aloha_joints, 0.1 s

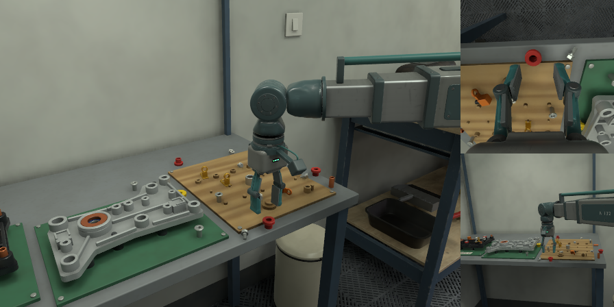R joints 44 87 64 64 0 -86 46, 476 -405 58, 0 0 -100, 100 1 0, 45. Torso joints 657. Base. Camera 916 139 464, -50 -78 -38, -84 55 -1
[0.761, 1.513, 0.064, 0.064, 0.002, -1.509, 0.801, 0.47, 0.657, 0.000, 0.000, 0.000]

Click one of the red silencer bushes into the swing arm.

[0.764, 1.504, 0.061, 0.061, 0.000, -1.503, 0.798, 0.47, 0.657, 0.000, 0.000, 0.000]
